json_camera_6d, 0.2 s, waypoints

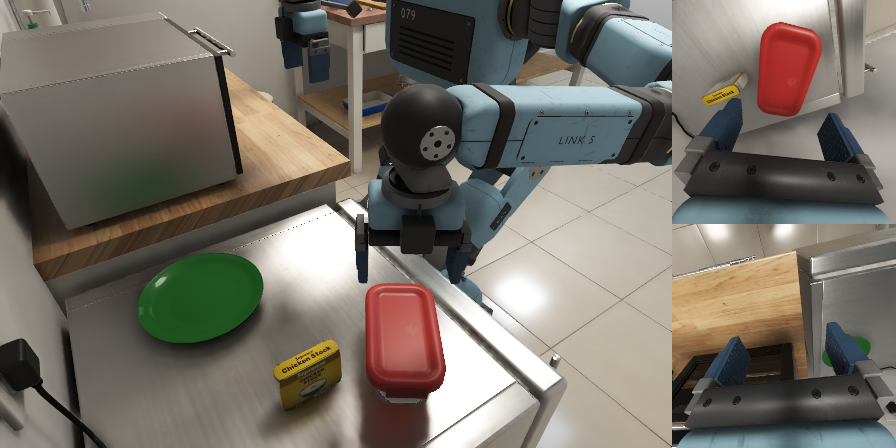R -58 -300 829, 3 80 60, 52 50 -69, 94. L 84 48 505, 3 80 60, 100 0 -5, 94. Camera 1376, -3 -80 -60
{"right": {"position": [-0.058, -0.300, 0.829], "rotation": [0.854, -0.334, 0.399, 0.520, 0.504, -0.690], "gripper": 0.094}, "left": {"position": [0.084, 0.048, 0.505], "rotation": [0.038, -0.599, 0.800, 0.999, 0.002, -0.046], "gripper": 0.094}}

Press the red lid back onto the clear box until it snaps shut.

{"right": {"position": [-0.058, -0.300, 0.829], "rotation": [0.854, -0.334, 0.399, 0.520, 0.504, -0.690], "gripper": 0.094}, "left": {"position": [0.084, 0.044, 0.502], "rotation": [0.038, -0.600, 0.799, 0.999, 0.001, -0.047], "gripper": 0.094}}
